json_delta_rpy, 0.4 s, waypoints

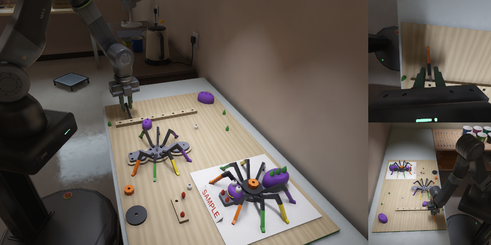R 315 270 859, -3 3 -100, 75 66 0, 21. Base. Camera 708 -548 1399, -14 81 -57, 98 19 2

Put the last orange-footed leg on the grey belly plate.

{"arm": {"position": {"x": 0.0, "y": 0.1, "z": 0.1}, "grip": 0.00}, "base": {"forward": -0.2, "left": 0.1, "turn_left": 0.0}}
